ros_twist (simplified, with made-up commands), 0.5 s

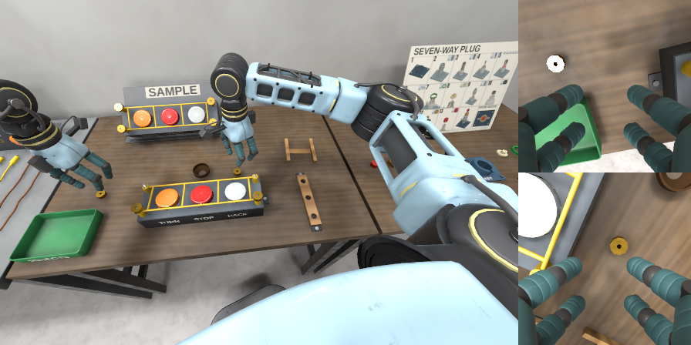R 484 -132 112, -1 1 -100, 98 18 -1, 35, tips 19 -26 131, 19 26 131, -19 25 131, -19 -25 131. L 539 235 127, -1 -1 -100, -53 -85 1, 35, tips 18 26 131, 19 -25 131, -19 -25 131, -19 25 131. Base. Camera 121 -30 525, 54 -24 -80, -41 -91 0

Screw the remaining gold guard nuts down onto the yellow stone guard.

right_twist: {linear: {x: 0.033, y: 0.000, z: -0.116}, angular: {x: -0.01, y: 0.00, z: 1.19}}
right_gripper: {position: 0.035}
right_thumb: {thumb_x: 0.000, thumb_y: 0.000, thumb_z: 0.000}
right_index: {index_x: 0.000, index_y: 0.000, index_z: 0.000}
right_middle: {middle_x: 0.000, middle_y: 0.000, middle_z: 0.000}
right_ring: {ring_x: 0.000, ring_y: 0.000, ring_z: 0.000}
left_twist: {linear: {x: 0.064, y: 0.050, z: -0.107}, angular: {x: 0.00, y: 0.00, z: 2.19}}
left_gripper: {position: 0.035}
left_thumb: {thumb_x: 0.000, thumb_y: 0.000, thumb_z: 0.000}
left_index: {index_x: 0.000, index_y: 0.000, index_z: 0.000}
left_middle: {middle_x: 0.000, middle_y: 0.000, middle_z: 0.000}
left_ring: {ring_x: 0.000, ring_y: 0.000, ring_z: 0.000}
cmd_vel: {linear: {x: 0.000, y: 0.000}, angular: {z: 0.000}}
